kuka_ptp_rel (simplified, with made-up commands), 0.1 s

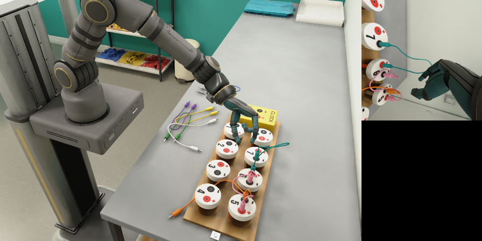R joints 8 27 22 106 77 -39 -116, 596 -7 210, 24 -67 -70, 96 26 9, 13, tips 13 21 105, 12 58 105, 6 36 62. Torso joints 581. Base. Camera 653 -585 730, -30 71 -63, 92 38 -1

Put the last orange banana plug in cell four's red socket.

PTP_REL {A1 -0.03, A2 0.05, A3 0.00, A4 -0.06, A5 0.02, A6 -0.04, A7 -0.04}
GRIP(12.7)
SET_base({forward -0.4, left -21.7, turn_left -0.07})
